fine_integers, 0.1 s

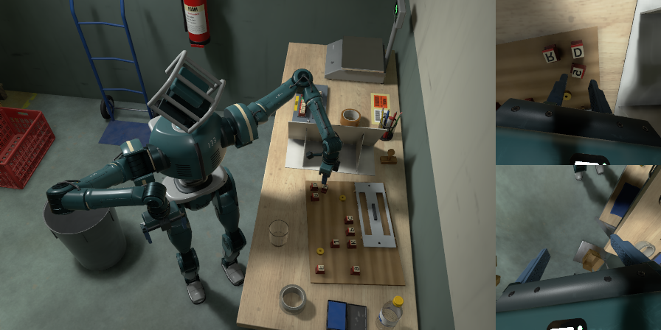R 360 -210 346, 0 0 -100, 0 100 0, 110. L 253 514 98, 0 -1 -100, -63 78 0, 39. Base. Camera 1161 -271 1560, -59 27 -76, 44 90 -3
35966,-20995,34603,-1,31416,4,11000,25259,51441,9766,10482,-29559,93,3879,0,0,0

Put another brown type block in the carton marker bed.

35977,-20993,34610,-2,31413,3,11000,25247,51437,9258,10481,-29553,92,3879,0,1,0
